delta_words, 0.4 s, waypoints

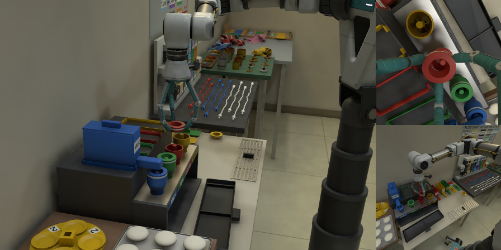R -20 483 1194, 1 100 0, 28 -1 -96, 47, tips 0 -29 198, 27 16 199, -25 15 199. Base. Camera 742, 1 37 93, 100 -3 0

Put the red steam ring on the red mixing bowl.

R left 7 down 42 near 23 tipaway 0 close 15t500518495i475484492m523486492 B500500500
